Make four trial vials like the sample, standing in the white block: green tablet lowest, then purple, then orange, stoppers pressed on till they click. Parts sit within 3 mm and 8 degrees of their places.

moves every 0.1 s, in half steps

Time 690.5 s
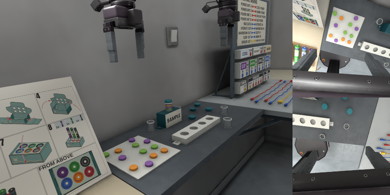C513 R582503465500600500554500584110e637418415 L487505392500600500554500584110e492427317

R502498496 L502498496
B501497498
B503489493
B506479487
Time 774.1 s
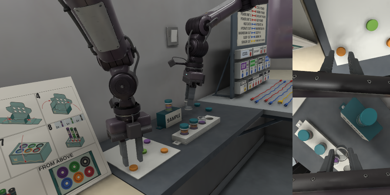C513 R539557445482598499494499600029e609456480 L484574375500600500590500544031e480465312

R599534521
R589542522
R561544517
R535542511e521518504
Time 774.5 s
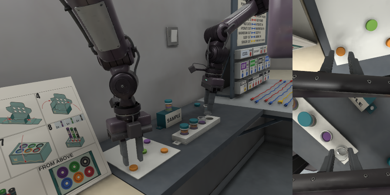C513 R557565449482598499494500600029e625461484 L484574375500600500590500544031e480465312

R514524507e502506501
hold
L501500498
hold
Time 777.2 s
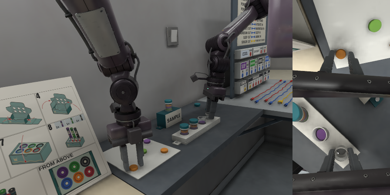C513 R558573450483598499494500600029e624465484 L484578375500600500590500544031e479467313

L501502498
L503500499
R501498498500500500511 L503500499500500500489
hold
hold
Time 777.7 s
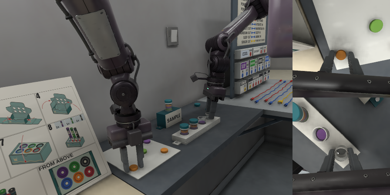C513 R558573450483599499494500600029e624465484 L484578375500600500590500544031e479467313

hold
hold
R503500499
R503496499 L505494503
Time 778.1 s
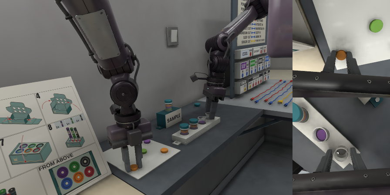C513 R558573450483598499494500600040e624465484 L484578375500600500590500544023e479467313

R503482499 L515478514
R503466504 L530464529
R509466522499500497500 L552460548
R515476546501500494500 L565464566e488488574
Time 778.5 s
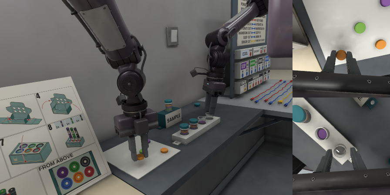C513 R559567451484599499494500600040e627462484 L490572381500600500590500544023e478466318

R521486571502500492500 L572470574
R525496589500500491500e527484500 L572474574
R527502594501500489500e524496501 L575478573
R528504592501500489500e520512501 L576480572
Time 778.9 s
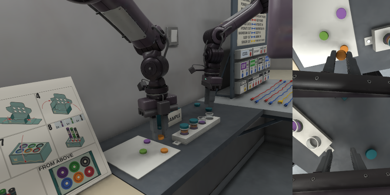C513 R564566470490600499493500600040e633459484 L506566398500600500590500544023e478465338

R530514589501500489500 L574482571
R525520584501500489500 L573484572
R517526560503500490500 L572486574e533500599
R510530534 L573488572
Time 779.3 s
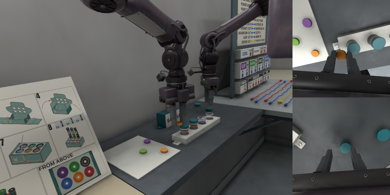C513 R569570487498600499493501600040e633462484 L521563412500600500590500544023e484465360

R504518513502500496500 L573490572
R502504501 L573494572
L572500570
L570508566e564510574
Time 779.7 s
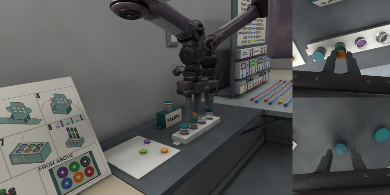C513 R570573490500600500493500600040e632463484 L538562429500600499590500544023e496468379

L553518551
L531524531
L514516512
L503504499
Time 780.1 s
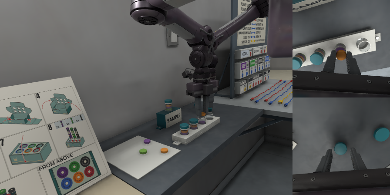C513 R570574490500600500493500600040e632463484 L549566439500600499590500544023e504470387

hold
hold
hold
hold
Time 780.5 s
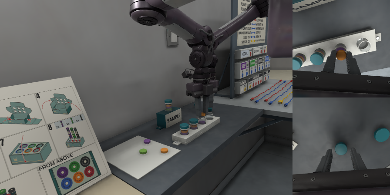C513 R570573490500600500493500600040e632463484 L548566439500600500590500544023e504470387

L499500497
L497500496
hold
hold
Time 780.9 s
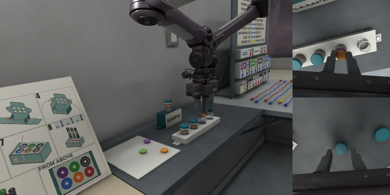C513 R570573490500600500493500600040e632463484 L548567439500600500590500544023e504471387

L500498496
hold
R501506498 L499502497
R499522497 L499508497
R500528496 L499510497
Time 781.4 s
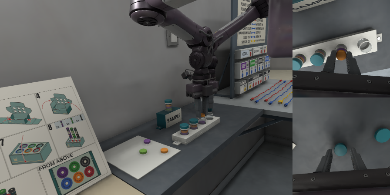C513 R570576490500600500494500600040e631464484 L548568439500600500590500544023e504471387

R500518496 L499508497
R499506497
hold
R502500496
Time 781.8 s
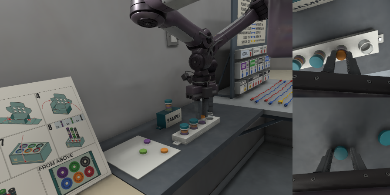C513 R570579490500600500493500600040e630465484 L548569439500600500590500544023e504472387

R502498496500500500481 L499498497500500500508
R501498498
hold
hold
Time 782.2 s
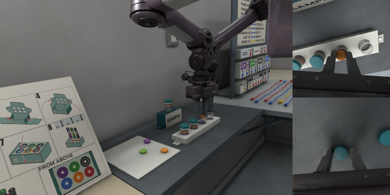C513 R570579490500600500493500600033e630465484 L548569439500600500590500544023e504472387

hold
hold
R500494496 L500494496
R494478481 L493474492
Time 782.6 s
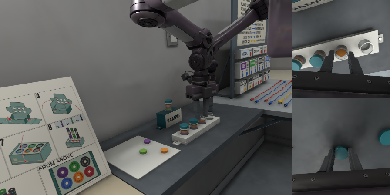C513 R570579490500600500493500600030e630465484 L548569439500600500590500544031e504472387

R487460464 L481454484
R475454438e483480498 L459454466
R466458416e468482497 L436464448e449470445
R462466405e455490496 L423482439
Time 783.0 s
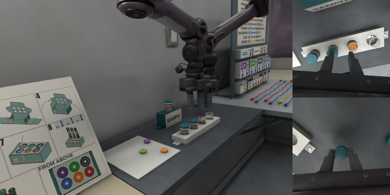C513 R566571480500600500493500600030e627461484 L541560434500600500590500544031e495466378

R461474403 L419498437
R463480403 L421508438500500500500
R463482403 L423512439
R461486403e432504484 L423516439
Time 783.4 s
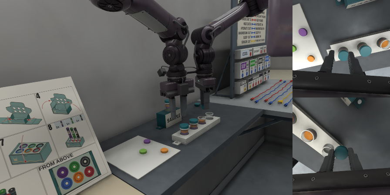C513 R556565459500600500493500600030e615461482 L523560421500600500590500544031e484464361

R464494406e425502476 L423520439
R470504425e439508479 L423524439
R480510450 L424526442
R492506476 L425528445e488500438
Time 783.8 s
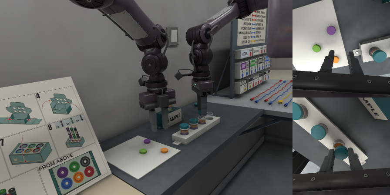C513 R549565441500600500493500600030e602463478 L505565408500600500590500544031e479465344

R501502494 L433534446e494502445
L449532459
L467528472
L485516486
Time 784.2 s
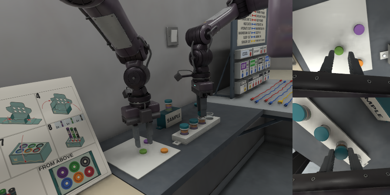C513 R548566439500600500493500600030e601463478 L491573398500600500590500544031e478466334

hold
hold
hold
hold
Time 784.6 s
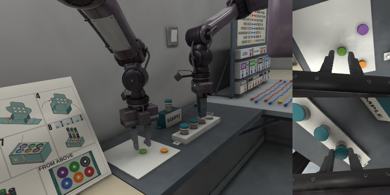C513 R548566439500600500493500600030e601463478 L490574397500600500590500544031e478467334

hold
L504498502
hold
hold
hold
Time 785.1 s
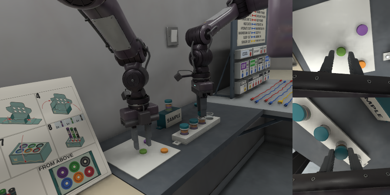C513 R548566439500600500493500600030e601463478 L490574397500600500590500544031e478467334

R503508499
R503514499
R503516499
R500514500
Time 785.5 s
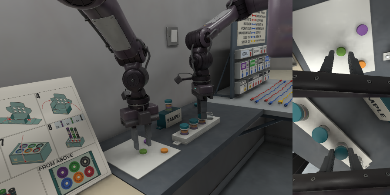C513 R548569439500600500493500600030e601465477 L490574397500600500590500544031e478467334

R502516501
R503524499 L502498501
R504524502
hold
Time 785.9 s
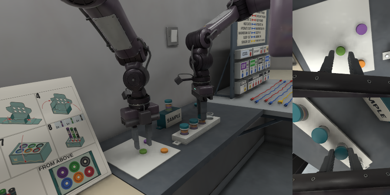C513 R548569439500600500493500600030e601466477 L490574397500600500590500544031e478467335

hold
L500512500
R504520500 L502524501
R504510500 L502520501
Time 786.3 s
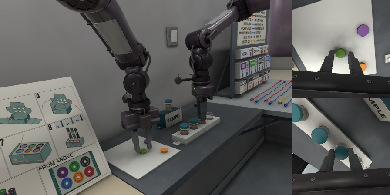C513 R548569439500600500493500600030e601466477 L490577397500600500590500544031e478468335

R504500500 L500512500
R504498500
hold
hold
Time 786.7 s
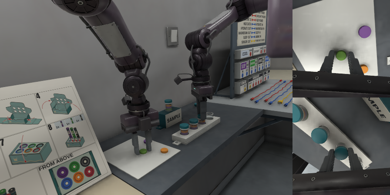C513 R548569439500600500493500600030e601466477 L490578397500600500590500544031e478469335

R503498499500500500512 L504498500500500500489
L503498499
hold
R503500499
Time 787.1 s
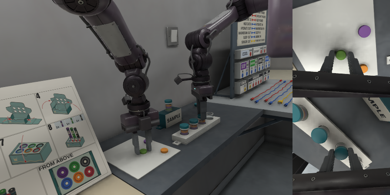C513 R548569439500600500493500600031e601466477 L490578397500600500590500544024e478469335

hold
hold
R503494499 L504496502
R502472501 L513476509
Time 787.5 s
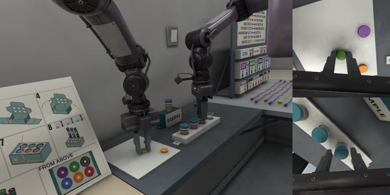C513 R548568439500600500493500600042e601466477 L490577397500600500590500544023e478469336

R503452513 L527456518
R511464550501500503500 L547450535e503478539
R518486585500500504500e557480520 L569454550
R520500604497500505500e564486521 L579462562
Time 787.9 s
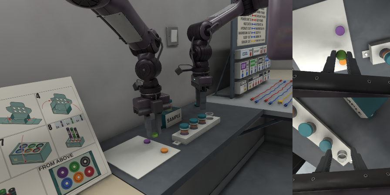C513 R550562449499600500493500600042e610460481 L500568404500600500590500544023e478465342

R519506606500500504500 L581472563
R520510604500500504500 L581478563
R520512599500500504500 L581484558
R517510600 L580484560
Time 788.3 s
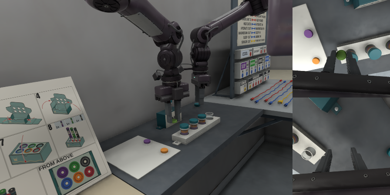C513 R555564476495600499493500600042e623460484 L520563420500600500590500544023e484465360

R517512600500500504500 L581488561
R517514600500500504500e519502503 L581490561
R517516600502500505500e506502501 L581492561e555504579
R516516597 L580494560e564502579
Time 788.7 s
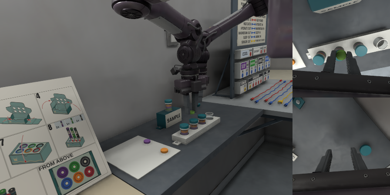C513 R558568496492600499493501600042e628461484 L536561433500600500590500544023e495467378

R516518593500500504500 L580498560e569506572
R513524572 L581506558
R508524547 L575514555
R504512520504500502500 L555522541
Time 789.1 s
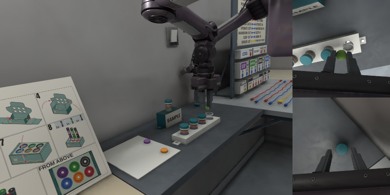C513 R561573514490599498493501600042e625464484 L556563448500600499590500544023e511469392

R501500503 L533526523
L514516507
L503504499
hold
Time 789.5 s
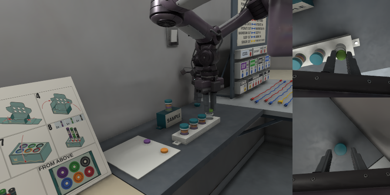C513 R561573514489599500493500600042e626464484 L559566450500600500590500544023e517472395

L499498497502500501500
hold
hold
hold
hold
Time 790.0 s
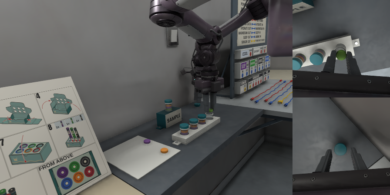C513 R561573514489599500493500600042e626464484 L559566450500600500590500544023e516472395

R500498496 L498500495
R498498495 L496500494
L498500495
R500498496
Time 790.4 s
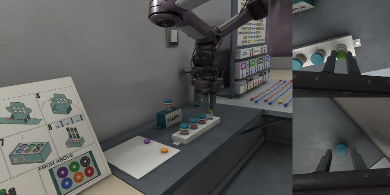C513 R561573513489599500493500600042e626464484 L558567450500600500590500544023e516472395

hold
hold
L499504497
L497510496
L499510497
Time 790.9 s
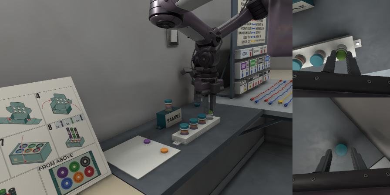C513 R561573513489599500493500600042e626464484 L558568450500600500590500544023e516473395

L499504497500500500508
hold
L500500496
hold
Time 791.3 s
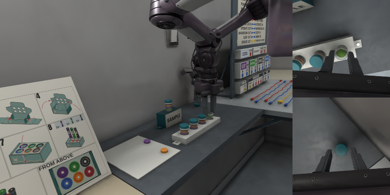C513 R561573513489599500493500600042e626464484 L558569450500600500590500544030e516473395

hold
hold
L499494497
L492472494
L479452485
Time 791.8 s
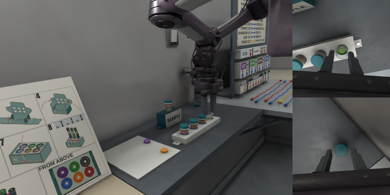C513 R561574513489599500493500600042e626464484 L557566449500600500590500544031e515472394

L451454469e455456478
L426466456e441446462
L413480450e436466448
L411496446e437484442
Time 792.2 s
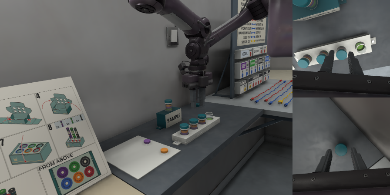C513 R561573513489599500493500600042e626464484 L543559441500600501590500544031e502463385

L413510445
L412512447
L411516449
L413520450
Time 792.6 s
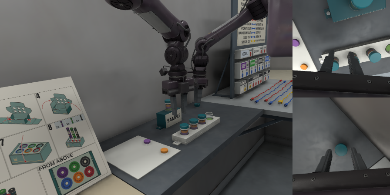C513 R561573513489599500493500600042e626464484 L523562430500600500590500544031e490462371

L414524448
L414526448
L416530449
L419534451
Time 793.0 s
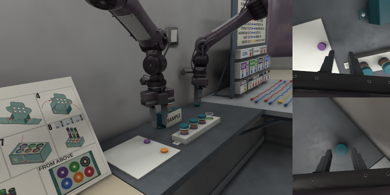C513 R561573513489599500493500600042e626464484 L503568420500600500590500544031e482464357

L438532462
L461528476
L482516487
hold
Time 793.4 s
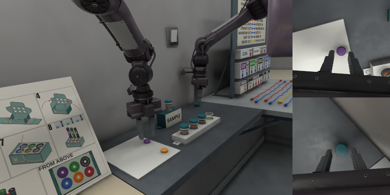C513 R561573513489599500493500600042e626464484 L493574414500600500590500544031e481467351

hold
L501498498
hold
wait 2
L502498501
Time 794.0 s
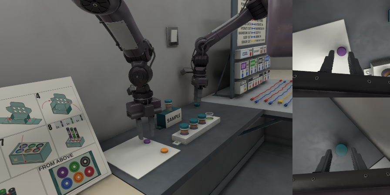C513 R561573513489599500493500600042e626464484 L493574414500600500590500544031e481467351

hold
hold
hold
L502512496
